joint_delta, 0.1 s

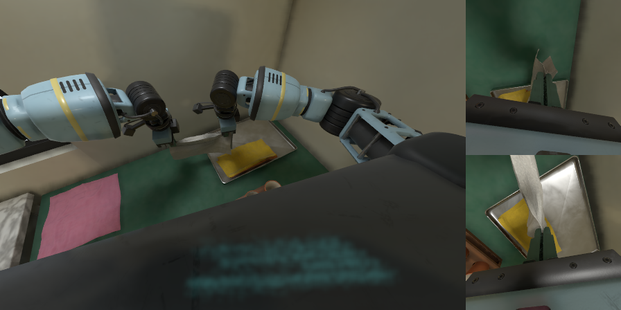R joints 88 27 -79 94 66 -91 -22, 521 -116 173, 19 -2 -98, 98 -6 19, 2. L joints 108 21 -107 90 -96 70 -24, 530 82 173, 20 -1 -98, 98 -8 20, 2. Torso joints 494. Base. Camera 114 -22 608, 56 -17 -81, -29 -96 0

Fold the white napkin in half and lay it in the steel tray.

R501498499500499499502501 L500503500502499499500501 B506477486
